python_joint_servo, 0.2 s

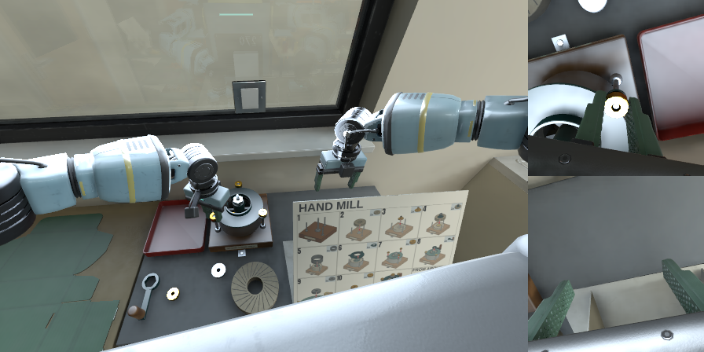R joints 112 48 -121 93 -82 68 -132, 486 -320 962, -2 -1 -100, -12 -99 1, 97. L joints 98 15 -108 82 90 -71 -147, 482 55 917, 0 0 -100, 56 83 0, 23. Torso joints 506. Base. Head -12 45. Camera 108 -17 1434, 69 -15 -71, -21 -98 0
right.servo_j([1.961, 0.839, -2.119, 1.619, -1.437, 1.195, -2.310])
right.gripper.move(0.097)
left.servo_j([1.703, 0.267, -1.881, 1.433, 1.570, -1.243, -2.566])
left.gripper.move(0.023)
torso.move(0.506)
base.move(0.000, 0.000, 0.000)
head.move(-0.210, 0.784)

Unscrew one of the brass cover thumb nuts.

right.servo_j([1.966, 0.841, -2.118, 1.623, -1.438, 1.198, -2.307])
left.servo_j([1.714, 0.270, -1.890, 1.440, 1.575, -1.237, -2.108])
left.gripper.move(0.014)
torso.move(0.505)
head.move(-0.208, 0.785)
